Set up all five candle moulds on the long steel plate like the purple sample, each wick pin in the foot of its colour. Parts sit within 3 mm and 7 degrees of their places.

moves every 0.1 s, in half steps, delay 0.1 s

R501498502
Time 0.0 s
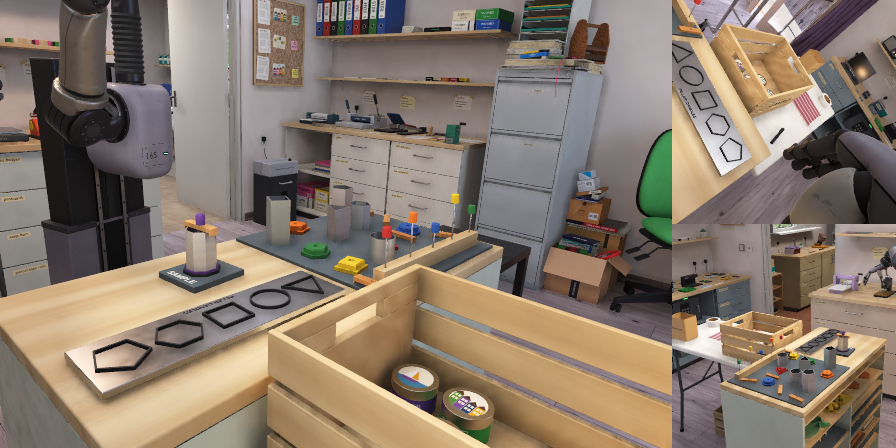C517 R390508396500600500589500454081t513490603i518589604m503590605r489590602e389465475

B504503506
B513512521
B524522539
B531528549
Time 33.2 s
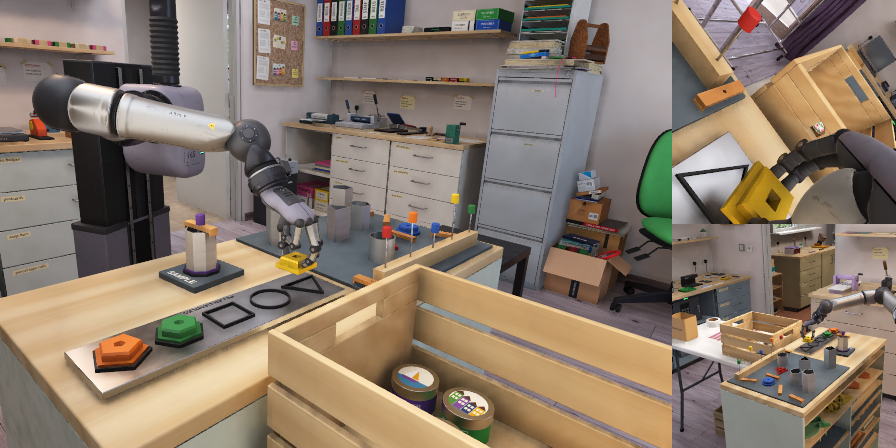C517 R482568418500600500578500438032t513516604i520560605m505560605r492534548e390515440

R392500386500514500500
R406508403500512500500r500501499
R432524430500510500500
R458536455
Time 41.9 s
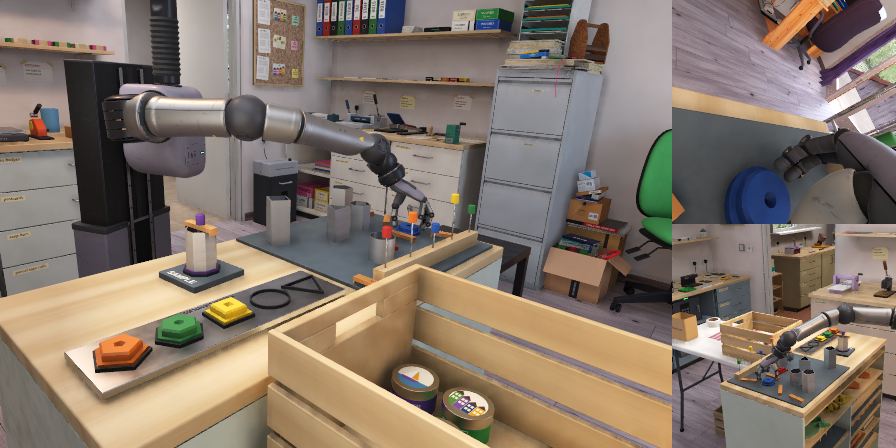C517 R550579516500600500600500496049t512509604i520569605m505570606r492534556e458519490

Rt500504500i500495500m500495500
R498500501t500499500i500495500m500495500
Ri500501500m500494500
Rt501506500i499499500m500498499
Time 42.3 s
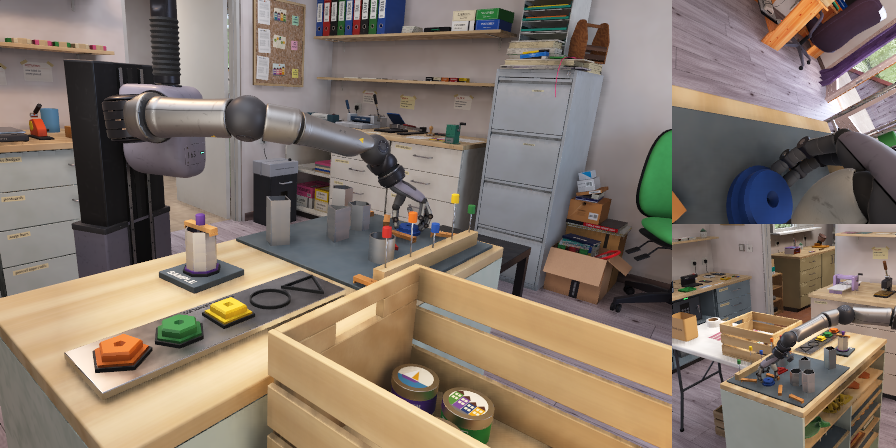C517 R550579516500600500600500496044t512509604i520565605m505565606r492534556e458520490

Rt501516498i499495499m500497498r500500498
R499498503t501523496i499491499m500494498
R499486503i499490499m500491498r500500497
R498468501t501521496i499488498m500489497
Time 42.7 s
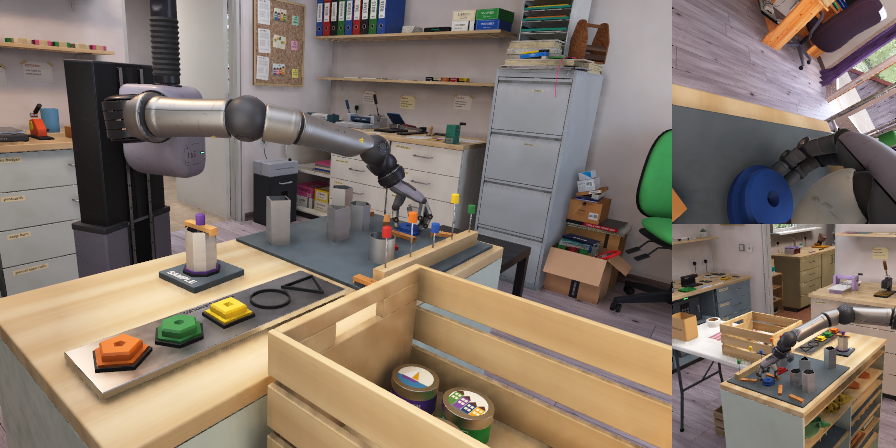C517 R550579516500600500600500496041t513513604i520566605m505566605r492534554e458519490

R494438494500502500500r500500498e493472485
R486410484500504500500r500500498e482452472
R467398458500512500500m500490498r500500498e470438447
R448402431500522500500e454430427
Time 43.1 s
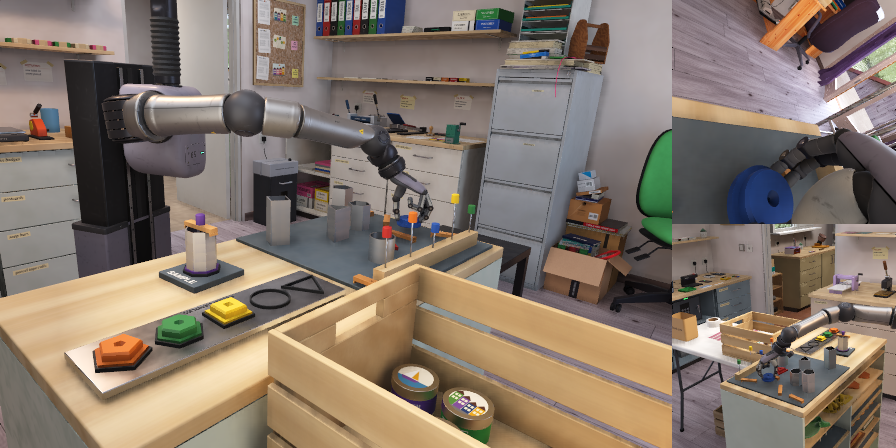C517 R549570514500600500600500495040t512512604i520565605m505565605r492534551e456513486

R423430397500532500500r500500498e434434402
R407462373500538500500e420444392
R396486358500542500500e409456391
R392498353500544500500r500501498e403470398
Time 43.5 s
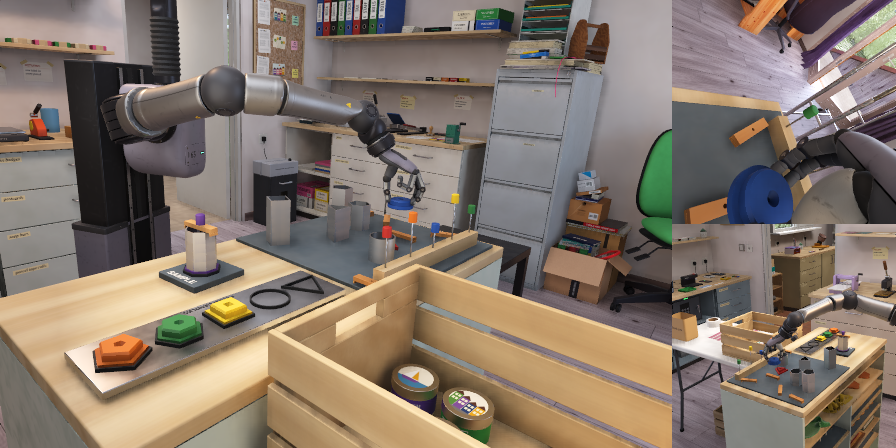C517 R536560495500600500597500476040t512512604i520565605m505565605r492534549e445504470

R389502351501546502500e399482405
R389504351501546502500e396490415
R390504353501546502500e394500422
R390504353500546500500t502521496r499501499e392506430
